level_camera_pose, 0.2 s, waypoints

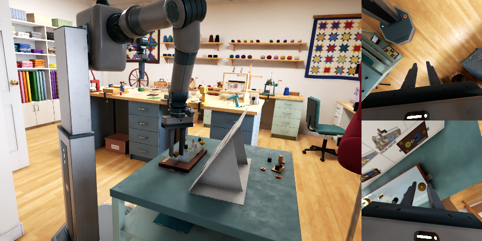R -5 372 920, 0 100 0, -89 0 -46, 37. L -288 103 1713, 0 100 0, -46 0 89, 31. Base. Camera 442, 1 24 97, 100 -4 0
R499593480500600500411500454037 L428526678500600500454500589031 B500500500

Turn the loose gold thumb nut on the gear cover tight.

R499593480500600500435500424037
